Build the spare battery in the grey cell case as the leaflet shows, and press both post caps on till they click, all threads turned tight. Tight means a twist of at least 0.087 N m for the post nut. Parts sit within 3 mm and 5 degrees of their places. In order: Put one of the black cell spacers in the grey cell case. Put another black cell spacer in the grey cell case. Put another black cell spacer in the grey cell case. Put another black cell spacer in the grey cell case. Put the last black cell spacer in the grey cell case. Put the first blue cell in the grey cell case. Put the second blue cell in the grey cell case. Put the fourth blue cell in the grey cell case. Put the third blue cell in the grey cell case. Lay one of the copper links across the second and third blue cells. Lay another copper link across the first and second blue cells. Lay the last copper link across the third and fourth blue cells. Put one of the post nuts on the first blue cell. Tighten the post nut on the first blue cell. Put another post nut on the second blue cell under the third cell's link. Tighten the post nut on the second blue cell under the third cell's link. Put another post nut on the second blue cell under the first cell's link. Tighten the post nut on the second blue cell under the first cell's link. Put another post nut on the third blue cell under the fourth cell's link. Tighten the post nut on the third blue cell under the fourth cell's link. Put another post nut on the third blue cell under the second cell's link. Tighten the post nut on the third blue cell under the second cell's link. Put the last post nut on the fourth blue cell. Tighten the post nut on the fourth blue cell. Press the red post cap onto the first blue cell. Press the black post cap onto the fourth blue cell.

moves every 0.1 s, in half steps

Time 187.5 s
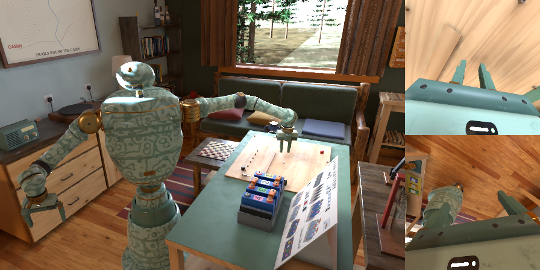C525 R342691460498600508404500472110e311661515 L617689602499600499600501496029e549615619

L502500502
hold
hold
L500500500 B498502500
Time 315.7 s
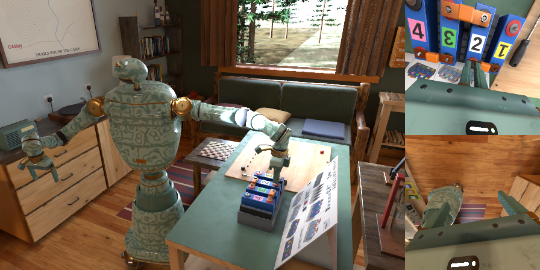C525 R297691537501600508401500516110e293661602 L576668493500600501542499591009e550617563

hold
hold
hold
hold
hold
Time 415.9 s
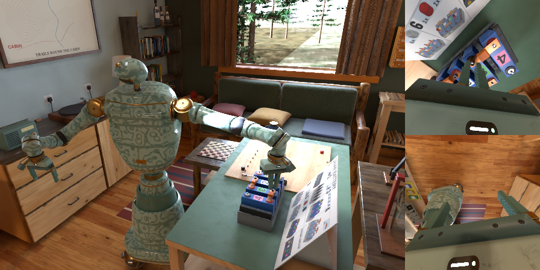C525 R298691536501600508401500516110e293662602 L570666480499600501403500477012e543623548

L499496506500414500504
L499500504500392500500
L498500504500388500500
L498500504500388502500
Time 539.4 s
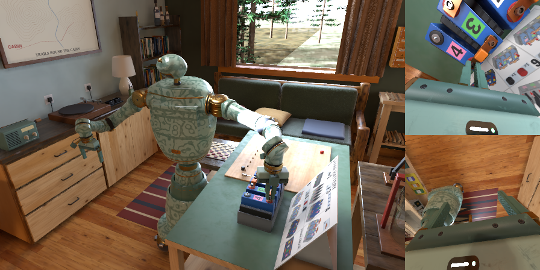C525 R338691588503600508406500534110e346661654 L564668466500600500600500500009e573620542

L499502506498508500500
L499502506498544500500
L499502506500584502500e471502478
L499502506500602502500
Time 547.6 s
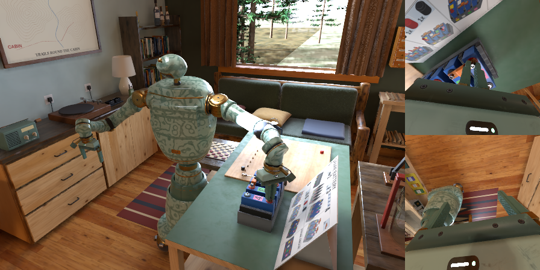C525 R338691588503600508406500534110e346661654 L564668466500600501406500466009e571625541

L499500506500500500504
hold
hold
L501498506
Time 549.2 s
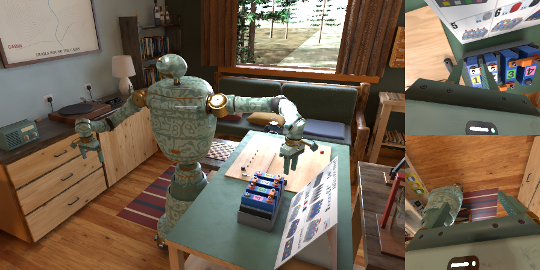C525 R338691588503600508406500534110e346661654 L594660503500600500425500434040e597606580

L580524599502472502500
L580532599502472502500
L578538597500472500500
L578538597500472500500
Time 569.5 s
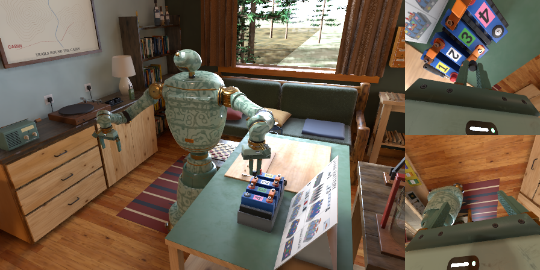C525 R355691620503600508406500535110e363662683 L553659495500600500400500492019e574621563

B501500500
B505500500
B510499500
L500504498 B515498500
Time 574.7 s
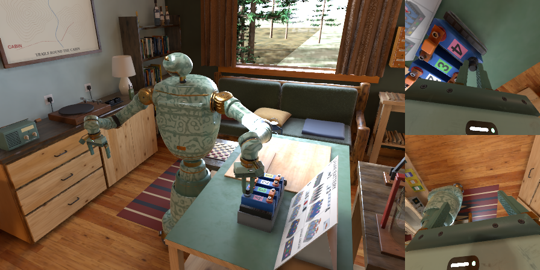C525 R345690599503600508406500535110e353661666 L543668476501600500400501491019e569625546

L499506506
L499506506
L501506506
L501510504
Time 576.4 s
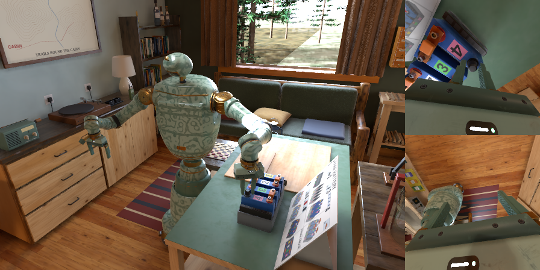C525 R345690599503600508406500535110e353661666 L543669476501600501400501491030e569625547

L499460508498500500540
L496442516498500500540
L490436529500500500540
L480434548500500500540
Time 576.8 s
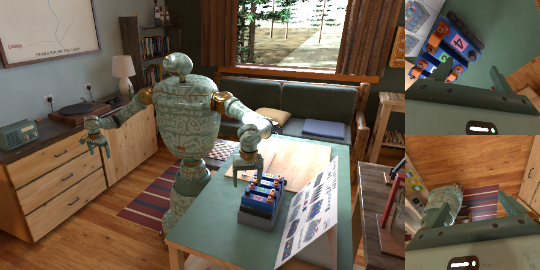C525 R345690599503600508406500535110e353661666 L542658478501600500400501491099e571621547

L471438567
L473448567
L479460554
L488478533
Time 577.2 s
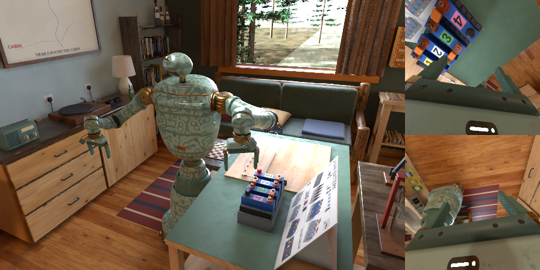C525 R345690599503600508406500535110e353661666 L537647490502600499400502491110e577615551

L496492516
hold
hold
hold
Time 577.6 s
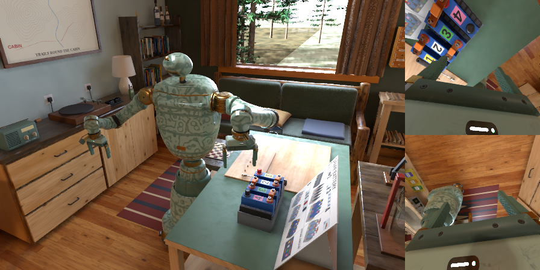C525 R345690599503600508406500535110e353661666 L536646491501600500400501491110e578614551

hold
hold
hold
hold
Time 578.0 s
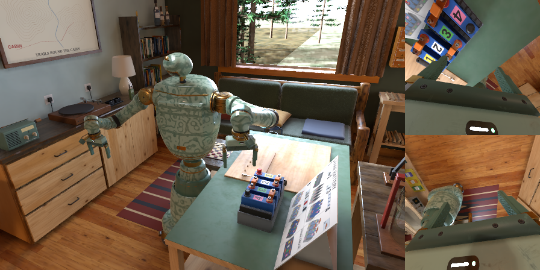C525 R345690599503600508406500535110e353661666 L536646491501600500400501491110e578614551

L499500504
hold
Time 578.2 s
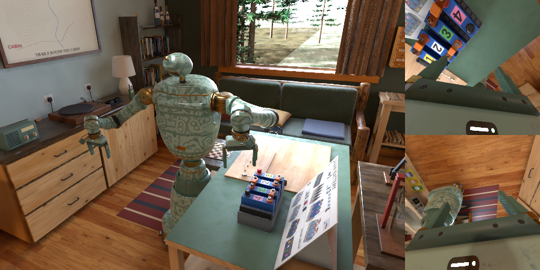C525 R345690599503600508406500535110e353661666 L536646491501600500400501491110e578614551

hold
L501500504
done
